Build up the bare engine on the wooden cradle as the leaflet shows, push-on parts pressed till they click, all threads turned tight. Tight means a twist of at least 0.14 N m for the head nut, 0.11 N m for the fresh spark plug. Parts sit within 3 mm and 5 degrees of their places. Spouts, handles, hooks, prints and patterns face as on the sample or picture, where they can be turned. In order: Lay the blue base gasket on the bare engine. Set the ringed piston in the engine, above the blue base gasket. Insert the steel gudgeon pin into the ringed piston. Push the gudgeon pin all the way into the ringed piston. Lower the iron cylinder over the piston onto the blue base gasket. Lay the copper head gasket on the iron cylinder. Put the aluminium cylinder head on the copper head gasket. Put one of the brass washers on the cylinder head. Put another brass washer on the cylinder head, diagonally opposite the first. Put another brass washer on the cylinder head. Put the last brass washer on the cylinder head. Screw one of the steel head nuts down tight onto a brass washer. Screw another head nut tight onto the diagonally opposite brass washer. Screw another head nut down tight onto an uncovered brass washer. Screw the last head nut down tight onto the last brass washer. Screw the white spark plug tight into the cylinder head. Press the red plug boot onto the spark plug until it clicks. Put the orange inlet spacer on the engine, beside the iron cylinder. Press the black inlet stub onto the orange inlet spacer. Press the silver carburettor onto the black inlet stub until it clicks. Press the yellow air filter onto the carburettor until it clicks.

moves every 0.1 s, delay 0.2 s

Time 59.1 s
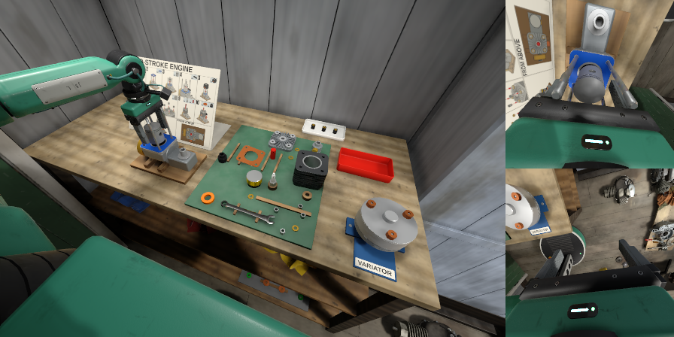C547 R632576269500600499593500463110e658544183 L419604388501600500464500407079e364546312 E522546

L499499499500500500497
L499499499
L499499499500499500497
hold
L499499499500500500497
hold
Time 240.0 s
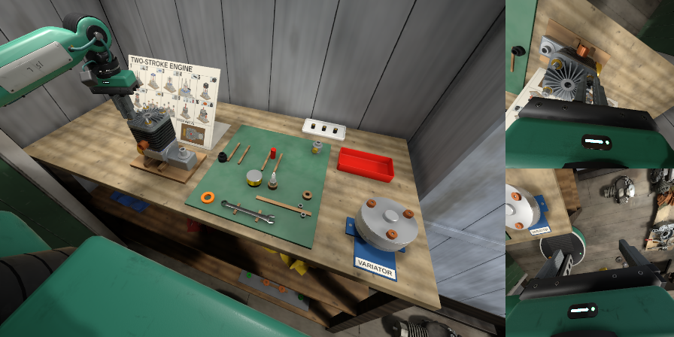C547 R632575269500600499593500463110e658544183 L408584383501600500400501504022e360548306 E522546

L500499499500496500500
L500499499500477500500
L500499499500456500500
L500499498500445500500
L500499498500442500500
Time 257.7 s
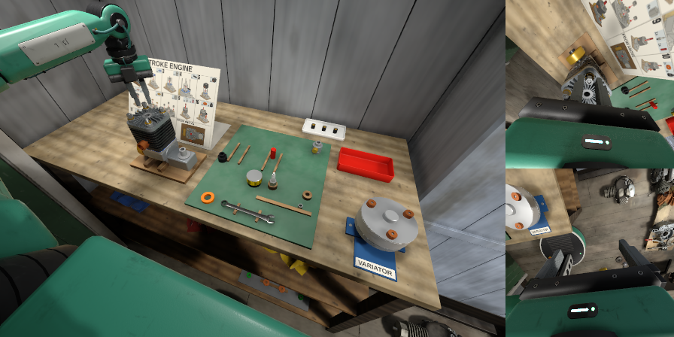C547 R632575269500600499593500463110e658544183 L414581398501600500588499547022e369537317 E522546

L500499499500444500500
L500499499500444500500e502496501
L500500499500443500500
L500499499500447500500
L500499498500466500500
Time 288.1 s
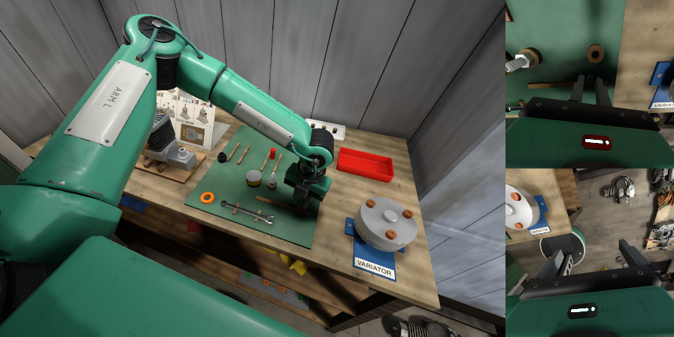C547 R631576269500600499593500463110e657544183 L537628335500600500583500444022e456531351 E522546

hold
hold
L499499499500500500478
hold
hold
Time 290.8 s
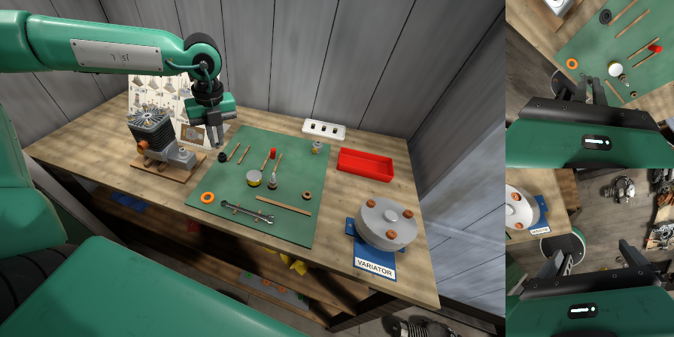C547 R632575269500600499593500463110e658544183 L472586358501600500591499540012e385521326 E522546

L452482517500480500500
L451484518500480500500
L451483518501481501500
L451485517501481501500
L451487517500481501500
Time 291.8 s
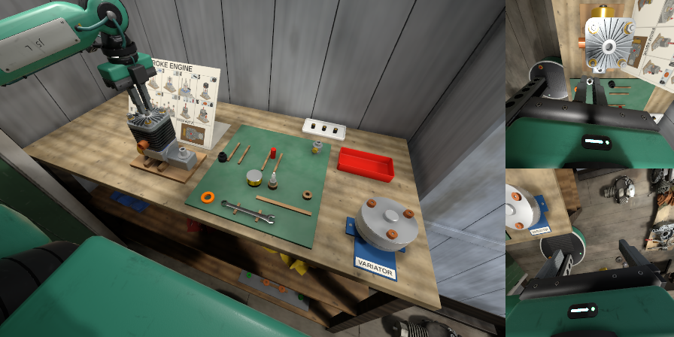C547 R632575269500600499593500463110e658544183 L424574375501600500547500588012e363539308 E522546

hold
hold
hold
hold
hold
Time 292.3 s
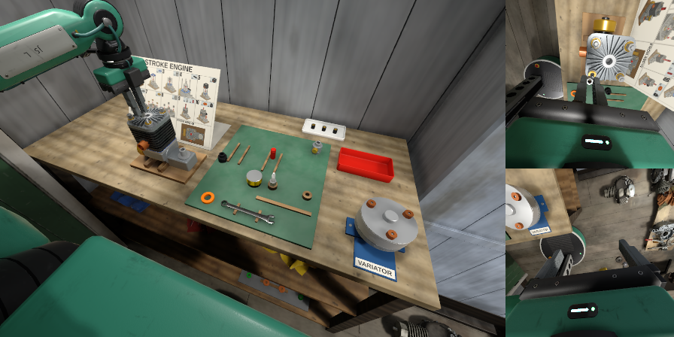C547 R632576269500600499593500463110e658544183 L422576376501600500543499590012e362540307 E522546

hold
L501498498
hold
L500499499
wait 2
L500500500
L501501501
L501503502500500499500
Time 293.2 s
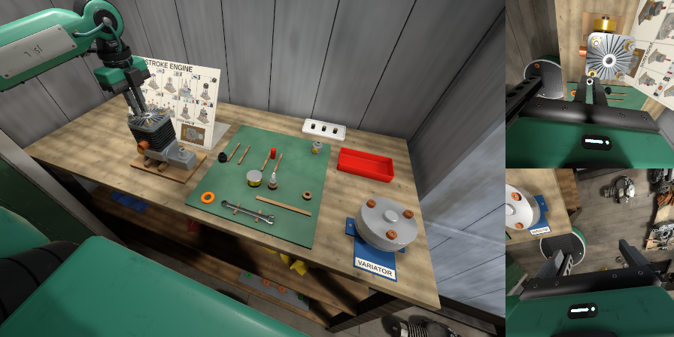C547 R632576269500600499593500463110e658544183 L422576376501600500543499590012e362540307 E522546

L501504502
L501504501
L500505500
L500505499
L500505499
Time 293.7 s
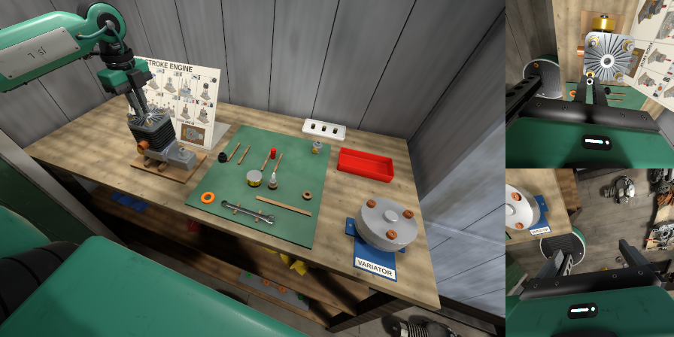C547 R632576269500600499593500463110e658544183 L423578377501600500543499590012e362540308 E522546

L500505499
L500505499
L500505499
hold
L499504499
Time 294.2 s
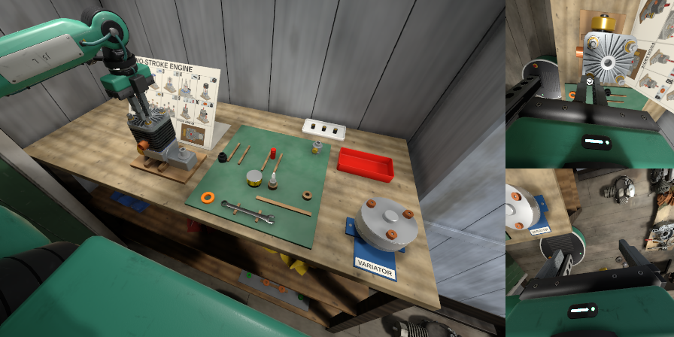C547 R632576269500600499593500463110e658544183 L423581377501600500543499590012e362541308 E522546

hold
L499504499499499500500
hold
L500504499500501500500
L500503500500516500500
L500503500500536500500
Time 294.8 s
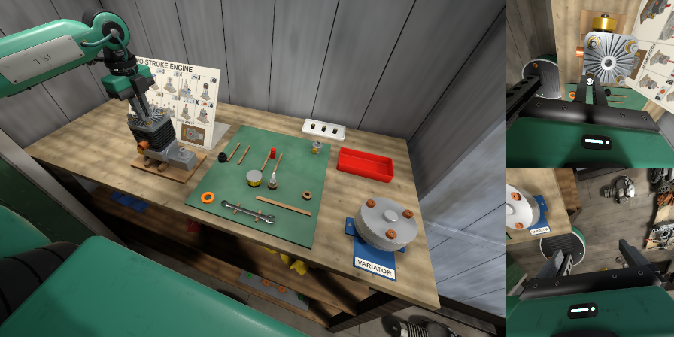C546 R632576269500600499593500463110e658544184 L423581377501600500543499590012e362541308 E522546

L500503500500550500500
L500503500500555500500e501499501
L500503500500555500500
L500503499500555499500
L500503499500555499500
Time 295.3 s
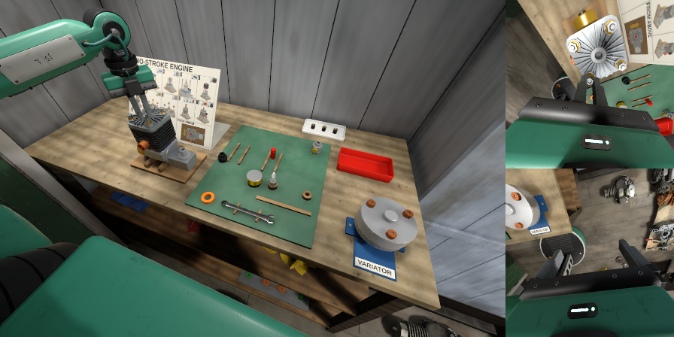C546 R632576269500600499593500463110e658544184 L423581378501600500592499539012e362541309 E522546

L500503499501555500500e500500500
L500502499501555499500
L500502499500555499500
L500502499500555500500
L500502499500555500500e501499501
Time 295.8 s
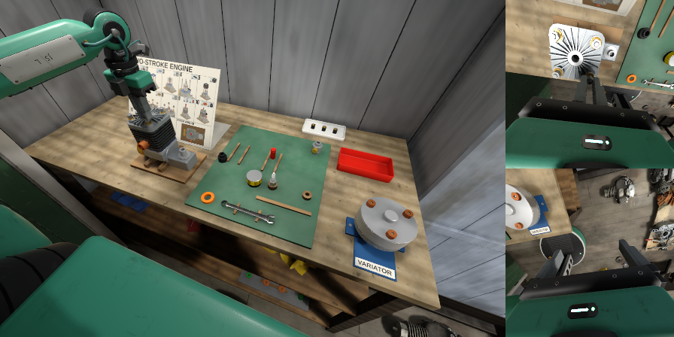C547 R632576269500600499593500463110e658544184 L423581377501600500589499455012e362542309 E522546

L500502499500555499500
L500502499500555499500
L500502499500555500500e500499500
L500501499501555499500
L500501499501555499500
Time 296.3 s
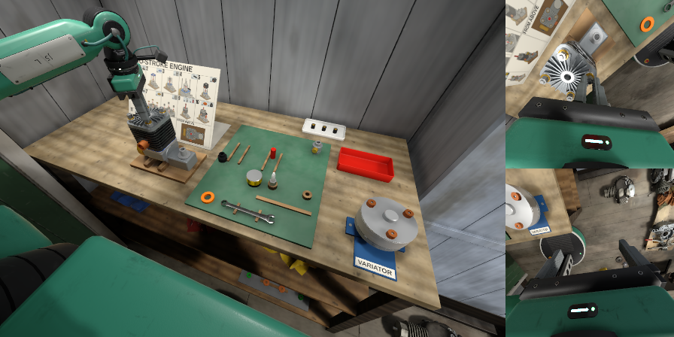C547 R632575269500600499593500463110e658544184 L423581377501600500503500400012e362542309 E522546

L499501499500555500500
L499501499500556500500e501498501
L499501499501556500500
L500501500501555500500
L499501500500554499500
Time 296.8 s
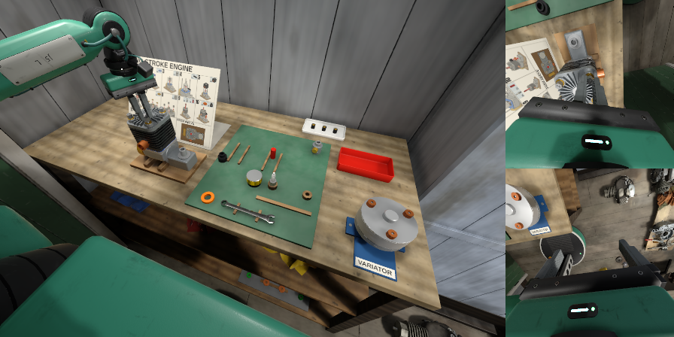C547 R632575269500600499593500463110e658544184 L423581377501600500425501434012e362542309 E522546

L499501500500555499500
L499500500501554500510e500500500
L500500500501539500500
hold
L500499499500489500500
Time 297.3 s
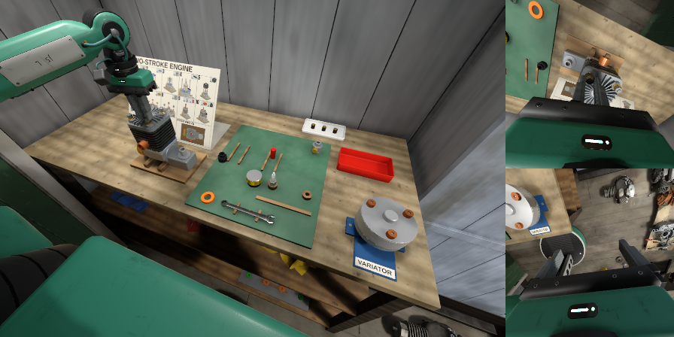C547 R632575269500600499593500463110e658544183 L423581377501600500406501533022e362543309 E522546

L500499499500463500500
L500499499500448500500e501498501
L500500499500444500500
L500499499500444500500
L499499499500444500500e501498501
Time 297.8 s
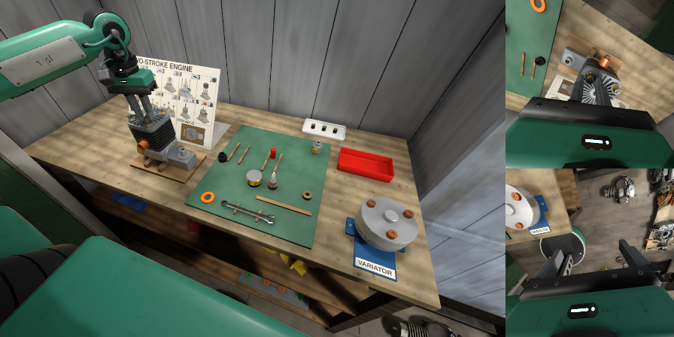C547 R632575269500600499593500463110e658544183 L423581377501600500401501488022e362543309 E522546

L499499499500444500500
L500499499500444500500
L500500499500443500500e501496500
L500499499500443500500
L500498499500444500500
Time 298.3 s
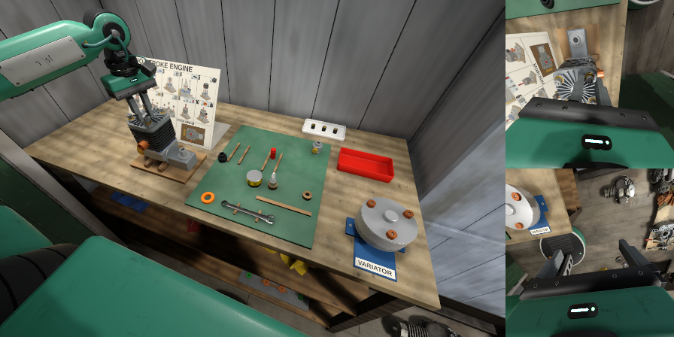C547 R632576269500600499593500463110e658544183 L423581377501600500457500410022e362542309 E522546

L499499499499444500500
L499500499500444500500
L500500499500444500500e500498500
L500499499500444500500
L500498499500444500500
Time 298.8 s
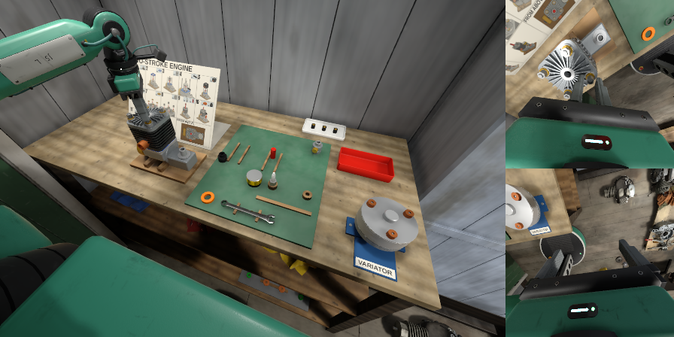C547 R632575269500600499593500463110e658544183 L423581377501600500545499411022e362542309 E522546

L500499498500444500500e501497500
L500499499500444500500
L500499499500444500500
L499500499499444500500
L499500499499444500500
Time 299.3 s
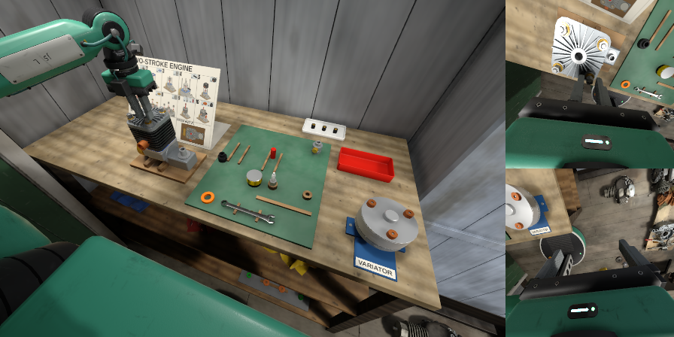C547 R632575269500600499593500463110e658544183 L423581377502600500600498500022e362541308 E522546

L500499499499443500500e501496501
L500499498500443501500
L500498498500444501500
L500499499500444500500
L500499500500445500500e501496500
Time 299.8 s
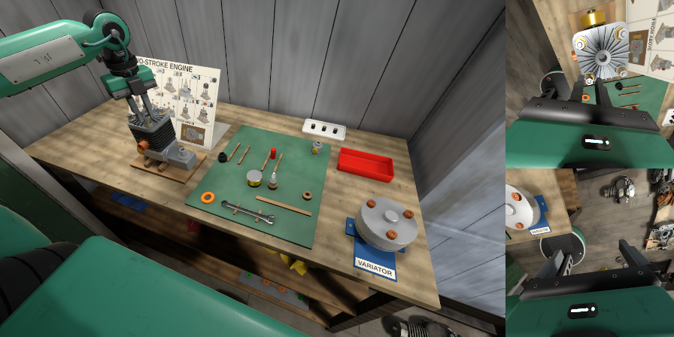C547 R632576269500600499593500463110e658544183 L423581377501600500561499579022e362541308 E522546

L499500499499460500500
L500499499500481500500
L500499499
L500499499500500500478
hold
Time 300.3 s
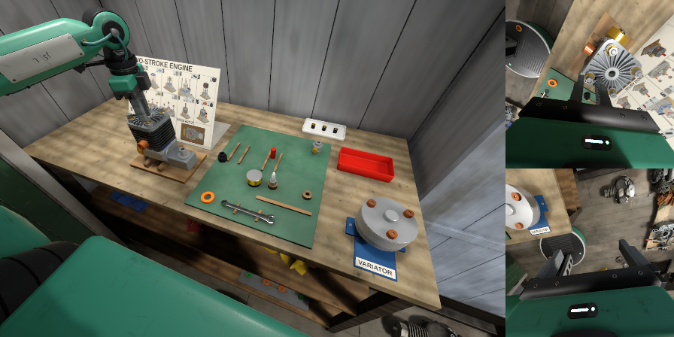C547 R632575269500600499593500463110e658544183 L423581377501600500489500599022e362540308 E522546

hold
hold
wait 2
L500499500500523500500
L500499500501545500500
L500499500501556500500e500499500
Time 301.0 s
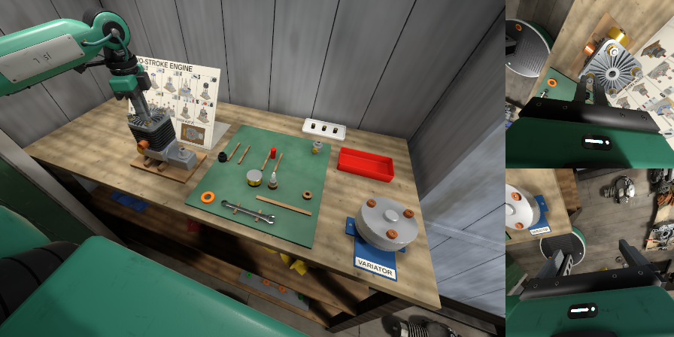C547 R632575269500600499593500463110e658544184 L423581377501600499500501600013e362541308 E522546

L500499500501557500500
L500499499500557499500
L500499499500557499500
L500499499501557500500e500499500
L500499499501556500500
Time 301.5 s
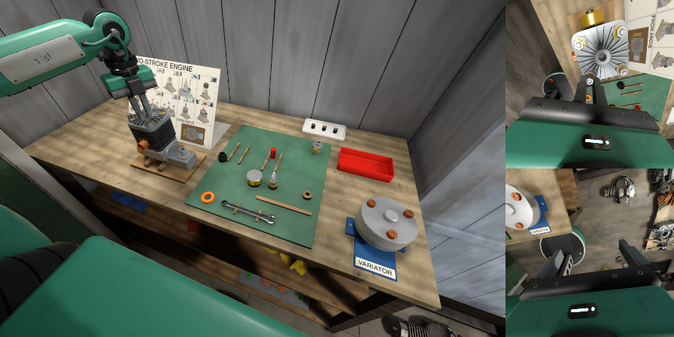C547 R632575269500600499593500463110e658544183 L423581377501600499584499554012e362541308 E522546

L500499499501556499500
L500499499500556499500
L500499499500556500500e501498501
L500499499501556500500
L500499499501557499500
